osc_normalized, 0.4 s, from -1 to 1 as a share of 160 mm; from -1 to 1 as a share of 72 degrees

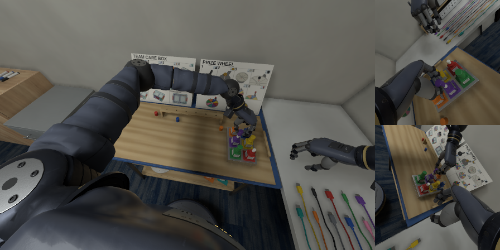R 430 -280 193, 0 0 -100, 58 82 0, 32, tips 15 23 125, 24 71 126, 7 70 125, -10 41 66, -22 39 59. L 518 -72 145, -3 -2 -100, -6 100 -2, 14, tips 15 -32 124, 23 -61 125, 6 -61 125, -10 -43 56, -22 -42 51. Base. Head 23 53. Camera 119 28 623, 56 24 -79, 39 -92 0

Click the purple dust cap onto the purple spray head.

[0.000, 0.000, 0.000, 0.000, 0.000, 0.000, 0.33, 0.000, 0.000, 0.000, 0.000, 0.000, 0.000, 0.000, 0.000, 0.000, 0.000, 0.000, 0.000, 0.000, 0.000, 0.000, -0.001, 0.003, -0.013, 0.000, 0.000, 0.000, 0.99, -0.004, -0.006, 0.000, 0.000, 0.000, 0.000, 0.000, 0.000, 0.000, 0.000, 0.000, 0.000, 0.000, 0.000, 0.000, 0.000, 0.000, 0.000, 0.000, 0.000]
